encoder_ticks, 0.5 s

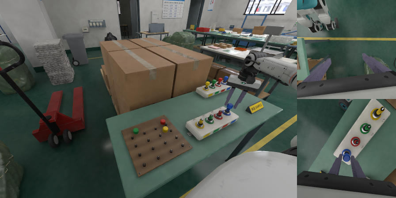R joints 41 92 -45 55 -86 88 -145, 293 -745 104, 0 0 -100, 95 32 0, 35. L joints 141 60 -124 101 -65 97 -144, 417 342 281, 0 0 -100, 0 100 0, 128. Torso joints 351. Base. Camera 141 -50 527, 66 -46 -59, -58 -82 0
2512,3093,1540,2671,1065,3046,398,35,3650,2728,642,3200,1312,3155,408,128,351,0,0,2048

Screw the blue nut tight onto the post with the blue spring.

2509,3089,1547,2667,1061,3049,147,21,3650,2728,642,3200,1312,3155,408,128,351,0,0,2048
